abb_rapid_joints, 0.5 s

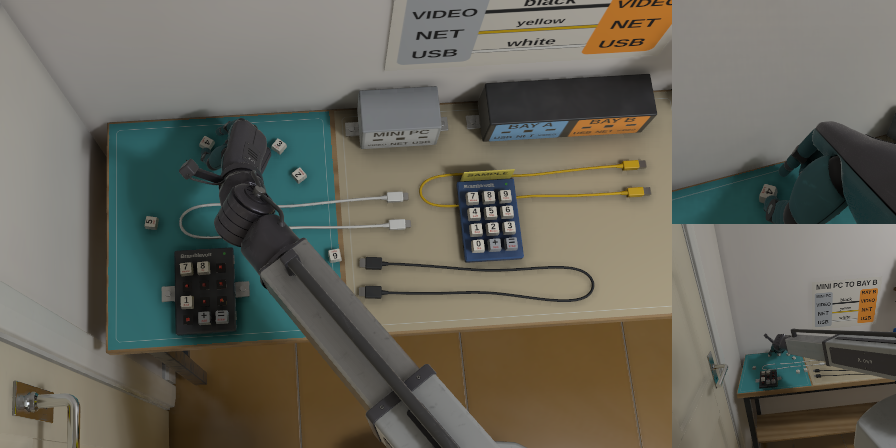R joints -19 76 217 -41 -34 108, 868 221 34, 49 41 -77, 64 -76 0, 10, tips 15 27 122, 15 68 123, 7 36 87, -8 31 79, -18 33 70. Torso joints 653. Base. Camera 322 224 1340, 26 -10 -96, -34 -94 1
MoveAbsJ [-18.5,75.5,217.1,-41.4,-34.1,108.5], vmax, fine, tool0;
g_MoveTo 10.4;
Set_thumb [15.3,26.6,122.3];
Set_index [14.9,68.1,122.9];
Set_middle [6.6,36.0,86.8];
Set_ring [-8.5,31.2,78.5];
Set_little [-18.3,32.6,70.1];
Set_torso [652.7];
Set_base [0.0,0.0,0.0];

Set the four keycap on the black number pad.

MoveAbsJ [-19.0,74.3,234.9,-42.8,-33.1,110.0], vmax, fine, tool0;
g_MoveTo 7.5;
Set_thumb [15.3,28.6,122.2];
Set_index [14.9,66.1,122.9];
Set_middle [6.6,36.0,86.9];
Set_ring [-8.5,31.2,78.4];
Set_little [-17.7,32.1,69.9];
